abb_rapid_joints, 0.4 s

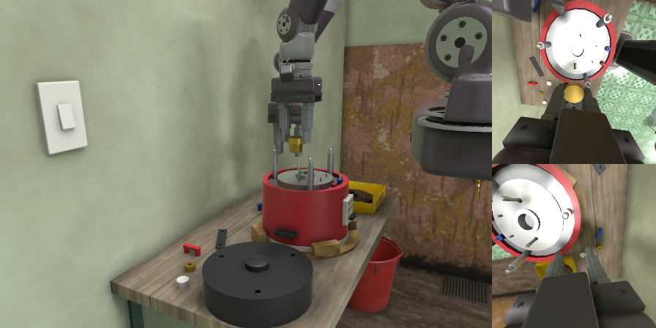R joints -17 31 27 88 1 35 -73, 456 -67 186, -1 0 -100, 100 0 -1, 44. L joints -21 6 36 102 -1 36 -67, 376 72 253, 0 1 -100, -100 -2 0, 36. Torso joints 819. Base. Camera 59 804 402, 50 -83 -25, -86 -51 -3
T_ROB_R: MoveAbsJ [-17.0,30.8,26.7,88.4,0.5,34.7,-73.4], vmax, fine, tool0;
T_ROB_R: g_MoveTo 43.6;
T_ROB_L: MoveAbsJ [-20.8,5.9,36.1,101.8,-0.9,36.2,-67.4], vmax, fine, tool0;
T_ROB_L: g_MoveTo 36.5;
Set_torso [819.5];
Set_base [0.0,0.0,0.0];

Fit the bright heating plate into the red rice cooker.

T_ROB_R: MoveAbsJ [-7.8,48.1,24.4,73.4,-0.2,34.4,-82.0], vmax, fine, tool0;
T_ROB_R: g_MoveTo 39.1;
T_ROB_L: MoveAbsJ [-29.2,14.7,37.0,95.0,0.1,33.1,-59.8], vmax, fine, tool0;
T_ROB_L: g_MoveTo 0.0;
Set_base [-0.2,0.0,0.0];
